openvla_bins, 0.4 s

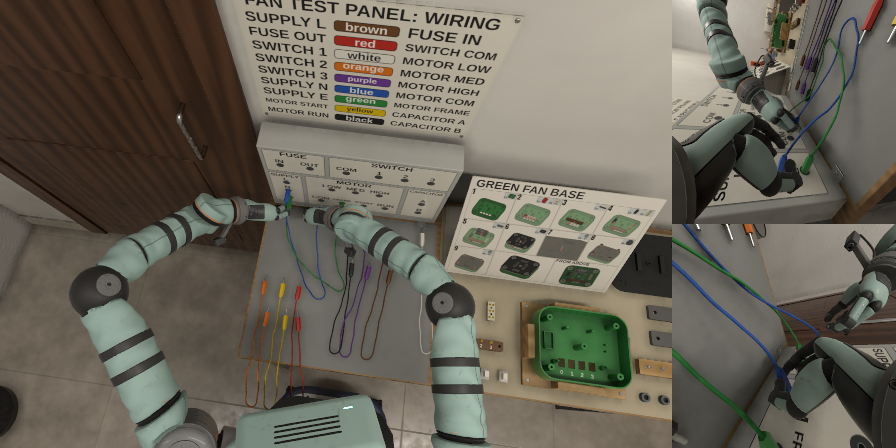R -44 -26 1181, 7 -15 99, -99 -13 5, 1, tips 15 30 90, 15 48 93, 6 39 52. L -153 -38 1130, 22 -19 96, -98 -7 21, 10, tips 14 -23 91, 14 -56 92, 5 -36 62. Base. Camera 1146, 0 -36 -93

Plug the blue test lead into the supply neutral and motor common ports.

128 126 129 128 128 128 0 128 128 128 128 128 128 128 127 129 128 128 128 128 128 128 33 128 128 128 128 128 128 128 128 128 128 128 128
